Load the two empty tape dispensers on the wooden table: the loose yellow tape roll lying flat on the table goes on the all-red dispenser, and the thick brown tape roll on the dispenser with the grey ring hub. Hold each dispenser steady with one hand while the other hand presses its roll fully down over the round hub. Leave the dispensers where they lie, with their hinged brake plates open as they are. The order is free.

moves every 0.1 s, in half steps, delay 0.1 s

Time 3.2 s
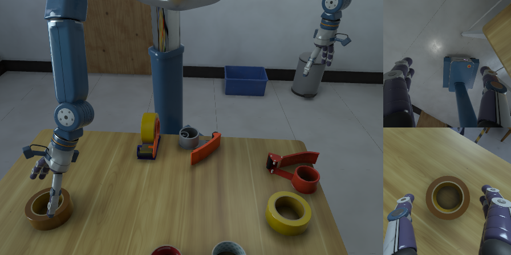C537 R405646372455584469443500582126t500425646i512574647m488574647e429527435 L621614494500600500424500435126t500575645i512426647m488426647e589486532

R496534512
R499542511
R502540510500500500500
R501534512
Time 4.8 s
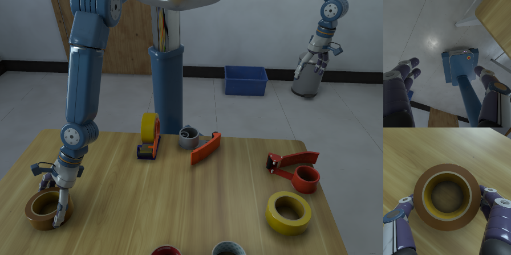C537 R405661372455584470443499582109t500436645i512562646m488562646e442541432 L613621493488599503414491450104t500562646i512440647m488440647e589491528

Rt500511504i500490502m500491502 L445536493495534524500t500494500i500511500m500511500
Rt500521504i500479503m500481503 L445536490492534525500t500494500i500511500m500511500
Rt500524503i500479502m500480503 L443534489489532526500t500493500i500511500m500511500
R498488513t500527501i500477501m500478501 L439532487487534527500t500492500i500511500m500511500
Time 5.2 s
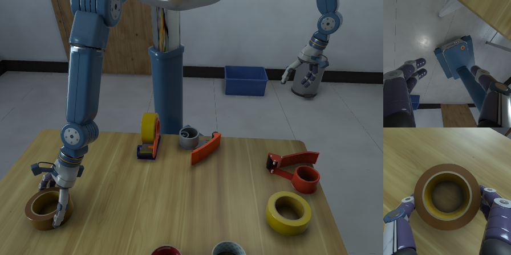C537 R405660372455584470443499582107t500437647i512562647m488561647e442541432 L602629491472596504407474474084t500555646i512453647m488453647e589500523

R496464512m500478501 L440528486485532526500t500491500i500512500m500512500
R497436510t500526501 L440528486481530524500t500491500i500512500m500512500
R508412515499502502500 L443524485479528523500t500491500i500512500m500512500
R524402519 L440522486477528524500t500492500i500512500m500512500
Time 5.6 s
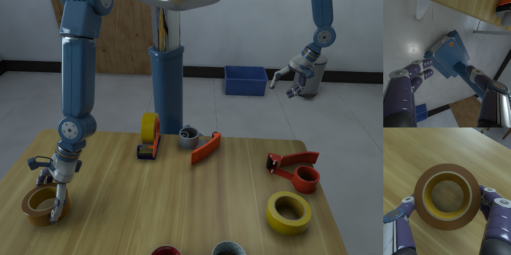C537 R406653372455584470443499582106t500437646i512561647m488561647e438535432 L590635487457590503410457498061t500545646i512467647m488467647e588508520

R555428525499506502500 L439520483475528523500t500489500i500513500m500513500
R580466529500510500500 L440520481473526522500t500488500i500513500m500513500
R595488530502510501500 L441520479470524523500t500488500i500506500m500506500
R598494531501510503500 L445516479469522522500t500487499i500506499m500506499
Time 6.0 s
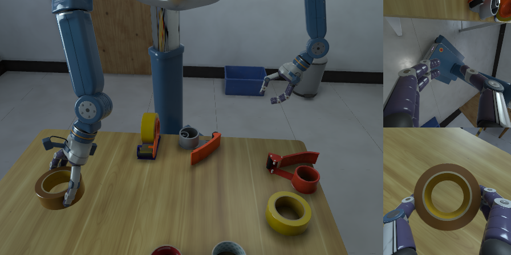C537 R420642375454584471447500585106t500438646i512561647m488561647e432522434 L577640482443582498420445524035t500532646i512481647m488481647e587517517

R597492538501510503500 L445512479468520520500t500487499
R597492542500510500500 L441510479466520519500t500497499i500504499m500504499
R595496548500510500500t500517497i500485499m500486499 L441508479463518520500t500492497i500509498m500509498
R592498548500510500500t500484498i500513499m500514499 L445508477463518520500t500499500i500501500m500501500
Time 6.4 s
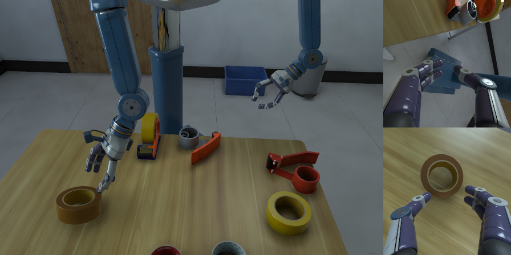C537 R441642382452584474453500588062t500461648i512541648m488541648e450518430 L566643477431572490434443549020t500521645i512485646m488485646e585525515

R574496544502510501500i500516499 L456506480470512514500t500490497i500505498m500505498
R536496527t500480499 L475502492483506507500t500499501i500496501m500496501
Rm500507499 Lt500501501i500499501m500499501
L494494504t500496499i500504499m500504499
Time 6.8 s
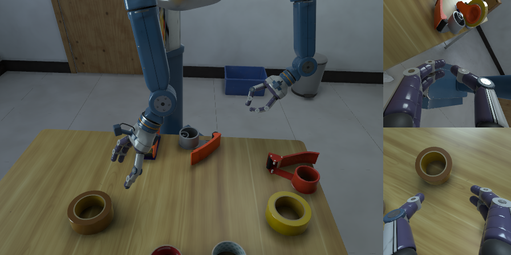C537 R455642388450583477457499590092t500445646i512554647m488554647e465517430 L560644473424564484442447563011t500515644i512488645m488488645e584531514

R490496506 Lt500501501i500499501m500499501
R491496504t500496500i500504500m500504500 Lt500495499i500503499m500503499
R479496489501502498500t500484500i500516500m500516500 L498498504t500502501i500496501m500496501
R460496473503502495500t500485501i500517500m500517500 Lt500501501
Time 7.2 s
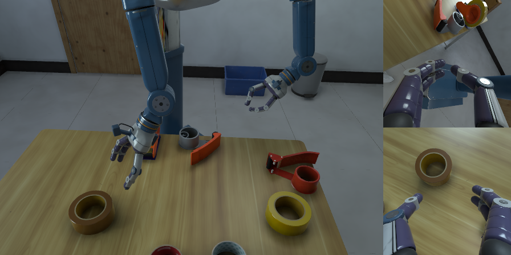C537 R454642388450584477457499590098t500442646i512557647m488557647e465517430 L559644473425564484442448563009t500514644i512489646m488489646e584531514

R443496458505504489500
R430498447505504485500t500495500i500506499m500506499
R428498444506504483500t500496499
R433498446505504485500t500497499m500501500
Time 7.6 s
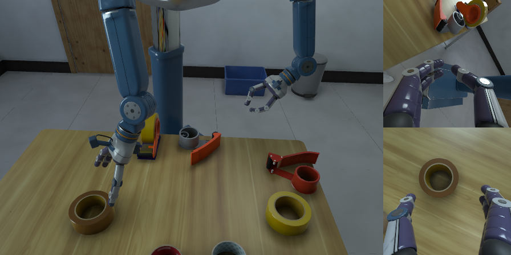C537 R443643377458589482460499592126t500427646i512573647m488573647e455519430 L559644473425564484442448563013t500516645i512486646m488486646e584531514

R454504463503502490500i500501500
R469508482501502494500
R486504497
hold
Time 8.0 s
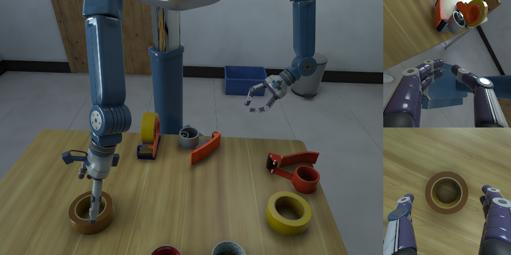C537 R436646369464592486462499592126t500425646i512574646m488574647e450526430 L559644473425564484442448562014t500516645i512486646m488486646e584531514

hold
hold
hold
R492514507
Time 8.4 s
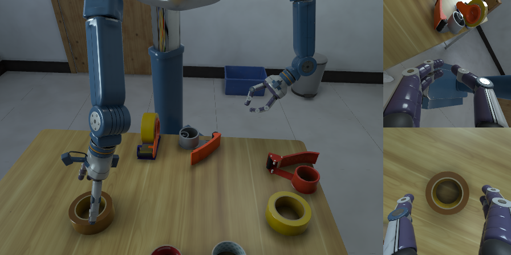C537 R436646369464592486461500592126t500425646i512574646m488574647e450527430 L559644474425564484442448562014t500516645i512486646m488486646e584531514

R493534505
R495544506
R497540505
R496536509
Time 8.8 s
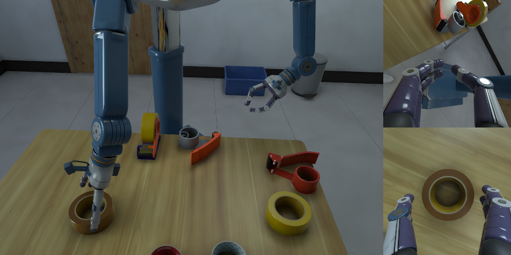C537 R435654368464592486462499592126t500425646i512574646m488574647e454534430 L559644473425564484442448562014t500516645i512486646m488486646e584531514

R497530510
R496514509
R496500509
hold
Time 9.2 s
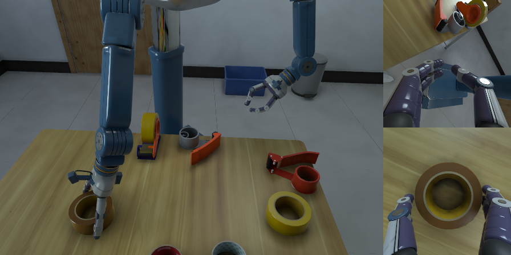C537 R436661368464592486462499592126t500425646i512574646m488574647e458543431 L559644473425564484442448562014t500516645i512486646m488486646e584531514

R493490510499500502500
hold
hold
hold
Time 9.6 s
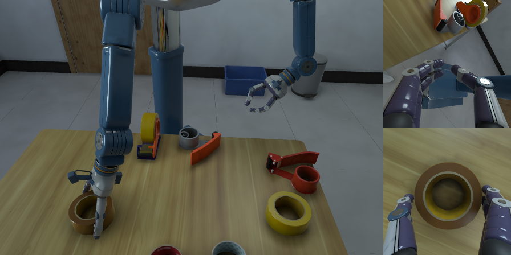C537 R436661368464592486461499592126t500425646i512574646m488574647e458543431 L559644473425564484442448562014t500516645i512486646m488486646e584531514

hold
Rt500512500i500488500m500488500 L491496500493502501500
L487496498488502501500
Rt500511500i500489500m500489500 L484496496487502503500
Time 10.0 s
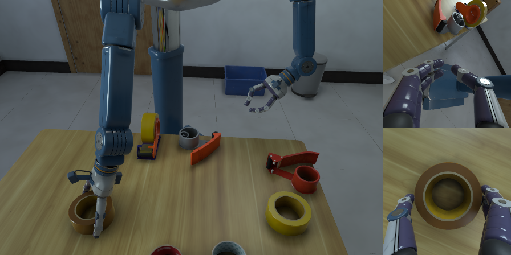C537 R436661368464592486461499592120t500430646i512568647m488568647e458543431 L559644473424563483443449564014t500516645i512486646m488486646e584531514

Rt500508499i500491499m500491499 L485496495486502502500
Rt500502501i500498500m500498500 L487496496486502502500
Rt500510503i500491502m500491502 L487496496486502502500
R496490509t500521504i500484503m500485503 L484496496486502502500
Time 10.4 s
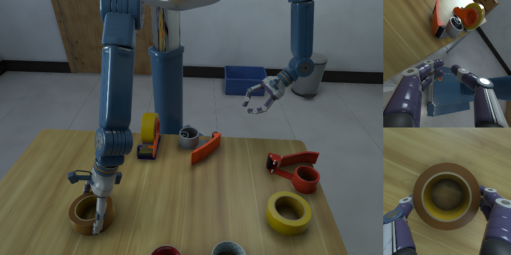C537 R435661368464592486461499592109t500435645i512562646m488562646e458543431 L557644471424561478444455570014t500516645i512486646m488486646e583532514

Rt500525504i500480503m500481503 L482496495483502503500
Rt500526502i500478501m500479501 L483496494481502502500
R494488508t500527501i500478501m500479501 L481496493481504502500
R494464508 L481496493480504504500
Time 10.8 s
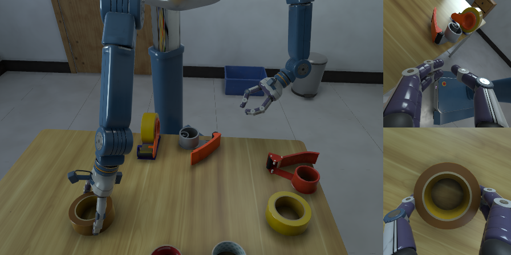C537 R436660368464592486461499592107t500437647i512561647m488561647e458543431 L554644469423557472446463576014t500516645i512486646m488486646e583533513

R496436509t500526501i500477501m500478501 L479496492479504503500
R504410515 L481494493479502503500
R514402525499502502500 L480494495480502504500
R541426543499504502500 L479496494480502504500
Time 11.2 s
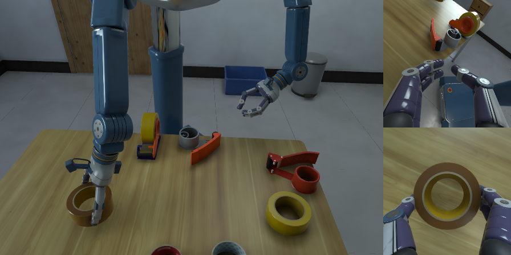C537 R437649369465592485461500592106t500437646i512561647m488561647e454531429 L551644467421551467449473582014t500516645i512486646m488486646e582535513

R564462559501506503500 L479496492479504501500
R576486567501508503500 L480496490479504501500
R579492569501508503500 L480496490480502504500
R579492575501506503500 L479496492480502504500
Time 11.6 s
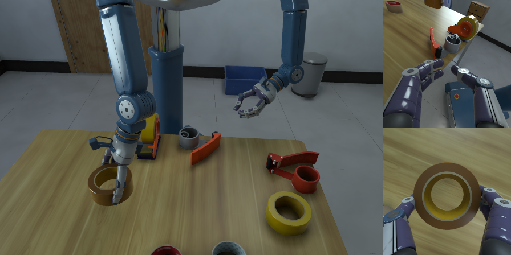C537 R452642379464592486465500594106t500437646i512561647m488561647e455518430 L547643464419546462451485586014t500516645i512486646m488486646e580538513

R575492578501506503500 L479496492479502503500
R570492580500508500500 L478496491479504503500
R569494582500508500500 L477494488479504503500
R566496582500506500500 L475494487481502502500
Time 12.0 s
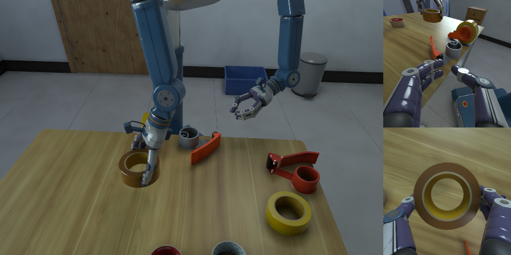C537 R468642394462592488469500595106t500437646i512561647m488561647e468513431 L544643461418538458454497589014t500516645i512486646m488486646e579542513

R563496588500506500500 L475494487481502502500
R558496590500506500500 L474494489480504504500
R555496595503506499500 L474494489479504503500
R549496594503506499500 L478494491481502502500
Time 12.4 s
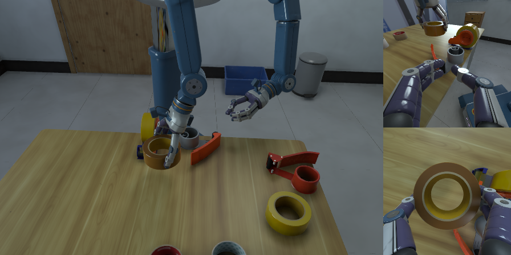C537 R482642411462592489473500596106t500437646i512561647m488561647e484509436 L539643458416531456456508589014t500516645i512486646m488486646e577546513

R547498598500506500500 L477494493483502503500
R545498598500506500500 L481494493486502502500
R543498602501506498500 L484496496488502501500
R540498598501506498500 L487494496490500502500
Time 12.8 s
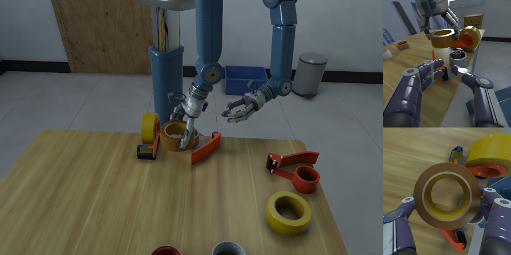C537 R493641431461592491477500597106t500437646i512561647m488561647e503507446 L536642455415525454457518589014t500516645i512486646m488486646e575551513

R536502594501506498500 L484494496490500502500
R526510573501504498500 L484494496490502502500
R515516550 L486494497491502500500
R505514525501502498500 L489496499
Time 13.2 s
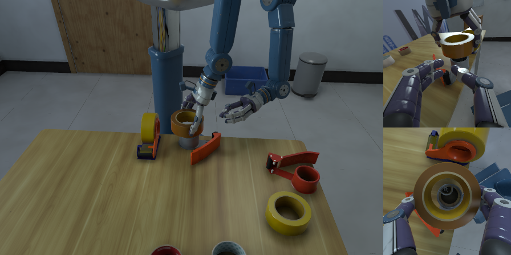C537 R501642448461592492480500598106t500437646i512561647m488561647e519507462 L533642454414521453458524588014t500516645i512486646m488486646e573553513

L493496501497500501500
hold
hold
hold
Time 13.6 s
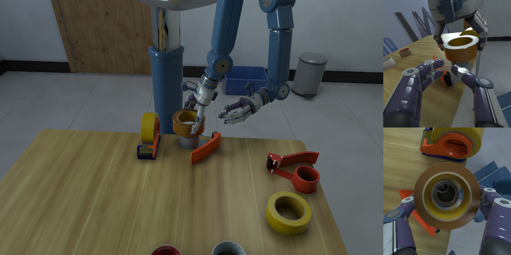C537 R501644450461592493481499598106t500437646i512561647m488561647e522509464 L533642453414520453458525587014t500516645i512486646m488486646e573554513

hold
hold
R495500502 L495492506
hold
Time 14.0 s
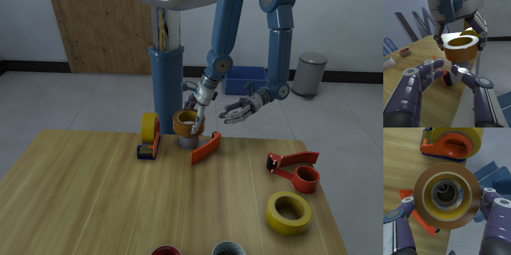C537 R501644450461592493481499598106t500437646i512561647m488561647e522509464 L533642453414520453458525587014t500516645i512486646m488486646e573554513

R495500502
hold
hold
R495506497 L479502492
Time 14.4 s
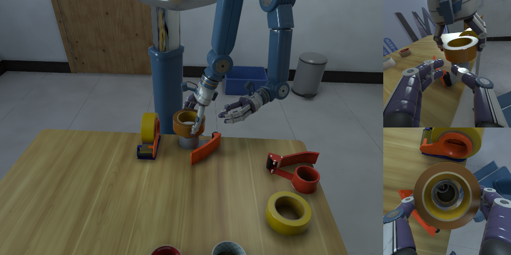C537 R501644450461592493481499598106t500437646i512561647m488561647e522509464 L533642453414520453458525587014t500516645i512486646m488486646e573554513

R494514495 L464510482
L454514475
R494504499 L456514476
L468514488
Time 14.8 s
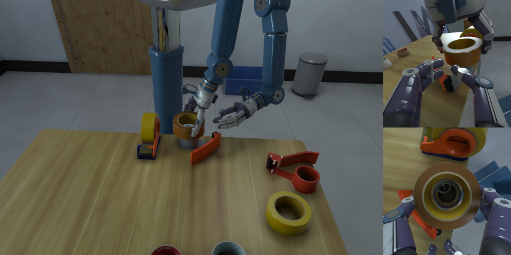C537 R501646448461592494481499598106t500437646i512561647m488561647e521511462 L526646448414520454459525588014t500516645i512486646m488486646e569559514

L484512501
L495512506
L498510508
L497502510
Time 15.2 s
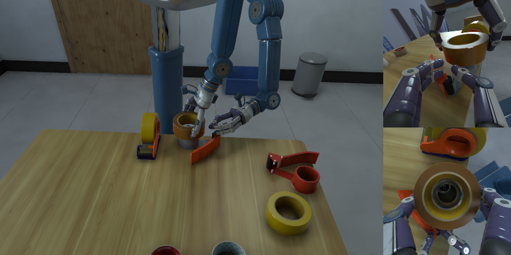C537 R501646449461592493481499598106t500437646i512561647m488561647e521511462 L524650447414520453459525588014t500516645i512486646m488486646e566566516

R493498501
hold
hold
hold
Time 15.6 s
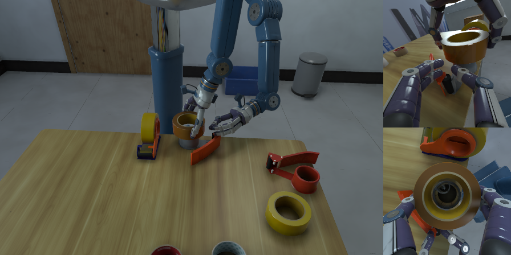C537 R501646449461592493481499598106t500437646i512561647m488561647e521511462 L524651447414520453459526587014t500516645i512486646m488484647e565568517

hold
hold
R496506500 Lm500502500
R496514500
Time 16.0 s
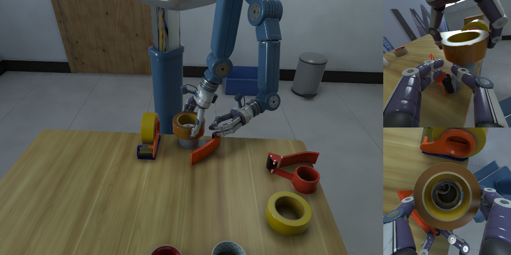C537 R501646448461592493481499598106t500437646i512561647m488561647e521511462 L524651447414520453459526587014t500516645i512486646m488484647e565568517

R496518500
R496518500 Lm500503500
R495520502
R495524502
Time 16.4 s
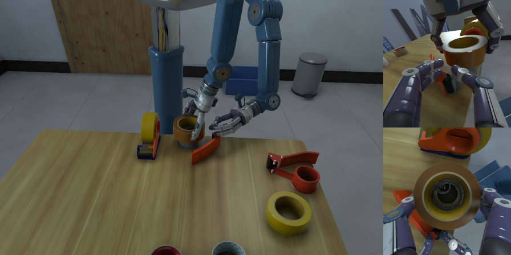C537 R501650448461592493481499598106t500437646i512561647m488561647e521514461 L524651447414520453458526587014t500516645i512486646m488484647e565568517

R495528502
R495530502 Lm500502499
R495530502
R493528501
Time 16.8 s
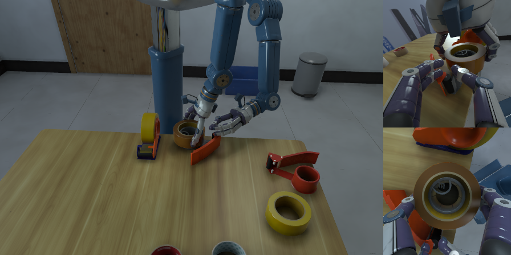C537 R502656448461592493481499598106t500437646i512561647m488561647e521520460 L524651447414520453458526587014t500516645i512486646m488485647e565568517

R493522501
R494516504 Lm500503499
hold
hold
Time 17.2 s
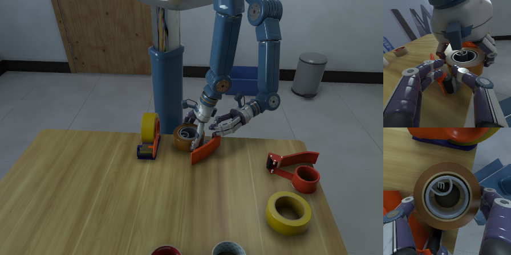C537 R501660448461592493481499598106t500437646i512561647m488560647e520525459 L524651447414520453458526587014t500516645i512486646m488485647e565568517

hold
hold
hold
R495504502t500513502i500489502m500489502
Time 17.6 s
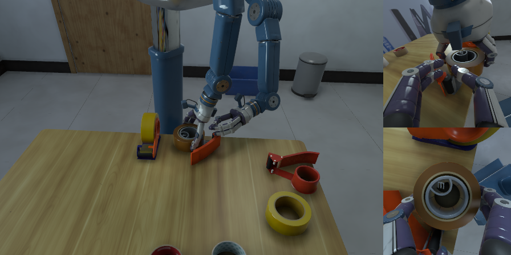C537 R501660448461592493481499598106t500437646i512561647m488560647e520525459 L524651447414520453458526587014t500516645i512486646m488485647e565568517

R495502502t500501500i500500501m500500501
R495500502t500498500i500502500m500502500
R495494502t500496500i500504500m500504500 L496490509
R495470502t500490500i500510500m500510500 L504472511
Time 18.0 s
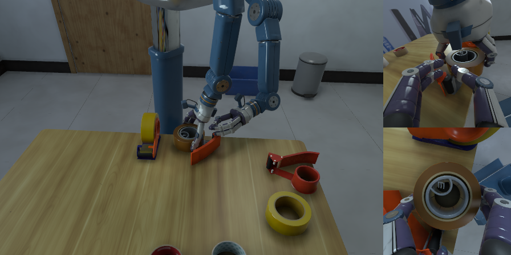C537 R501660448461592494481499598111t500435646i512563647m488563647e520525459 L524651447414520453458526587014t500516645i512486646m488485647e565568517

R496442500t500492501i500510500m500510500 L514450516
R503418495497494501500i500508500m500508500 L533428528m500501500
R512410486497488501500t500497500 L546422537m500499500
R532424462499474502500t500499499m500501500 L554418539
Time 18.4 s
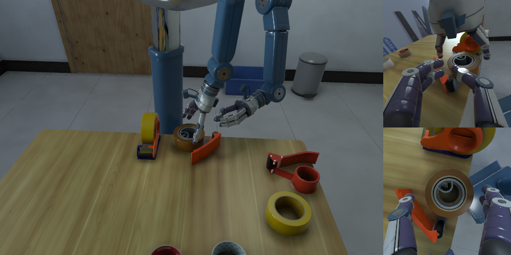C537 R503647447461592492479500598126t500426646i512574647m488574647e521514461 L530641450414521453458525587013t500516645i512486646m488487646e569556513

R551444438498462504500 L557418538m500498500
R562458426497454505500 L558420536
R563464424497452505500 L559422534
R565464423497450505500 L560418537
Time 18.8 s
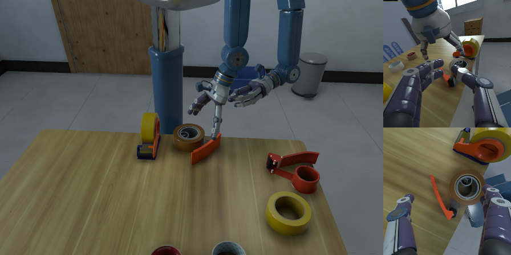C537 R514635434463591481453500588126t500425645i512575647m488574647e521503466 L542625457415521452458525587014t500516645i512486646m488485646e577537511

R562464426496452504500 L557420538
R562462426495452502500 L556420539500502500500
R561464428495452502500 L557422538
R561466428495454502500 L558422536
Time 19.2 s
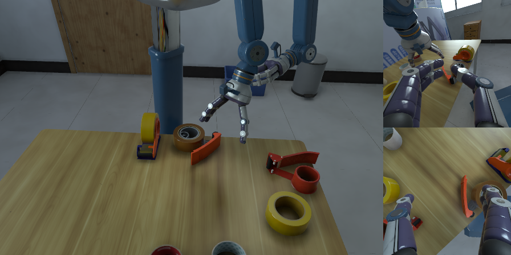C537 R528628417469589467426499567126t500425645i512575647m488574647e521501466 L555609465415521452458525587014t500516645i512486646m488485646e585520515

R562464426495452502500 L558424536
R562462426495452502500 L547438530
R560464429493452501500 L531458522
R559464427493452501500 L516476513
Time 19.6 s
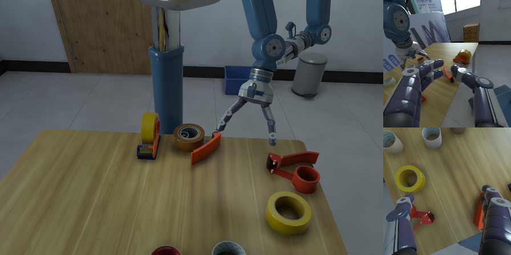C537 R540622403479588458409499542126t500425645i512574647m488574647e519501464 L565596471414521453458525587014t500516645i512486646m488485646e593507524

R560464425494452499500
R560464425494452499500
R557464426494452499500
R556464428494452499500
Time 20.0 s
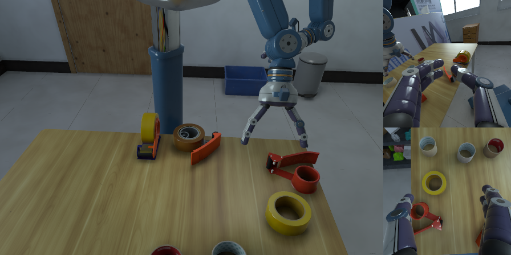C537 R556613385497586449400499505126t500425645i512574647m488574647e516503459 L567594472414521453458525587014t500516645i512486646m488485646e594505526

R554462433495454497500
R539474450496464498500
R525486468496472498500
R507496490498484499500
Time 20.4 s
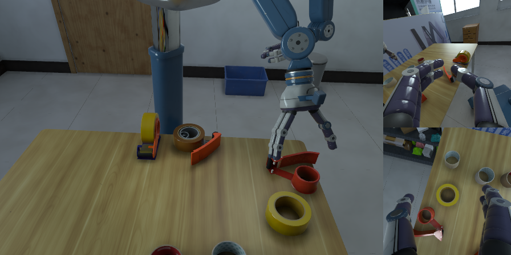C537 R568608371512585449403499476126t500425645i512574647m488574647e513509454 L567594472414521453458525587014t500516645i512486646m488485646e594505526

hold
hold
hold
hold
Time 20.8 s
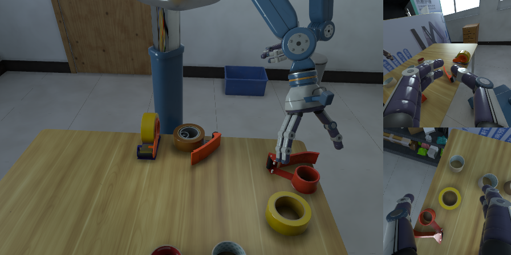C537 R570606369516584449404500471126t500425645i512574647m488574647e512510452 L567594472414521453458525587014t500516645i512486646m488485646e594505526

hold
R486510515 L496500503
R486518515e506574492 L496510503e505542494
R486532515e506588492 L498522504e505556494
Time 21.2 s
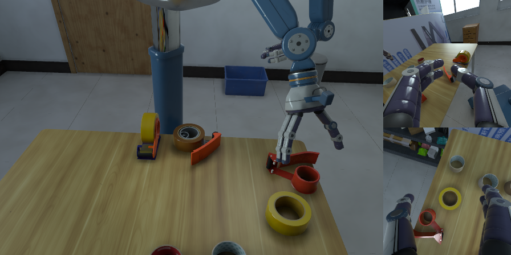C537 R570607369516584449404500471126t500425645i512574647m488574647e512510452 L567594472414521453458525587014t500516645i512486646m488485646e594505526

R487544512e506600492 L498536504e505568494
R488552510e507608490 L499546502e506576492
R487552512e506606492 L497548501e506578492
R487548512499502502500e506602492 L497542501e505574494
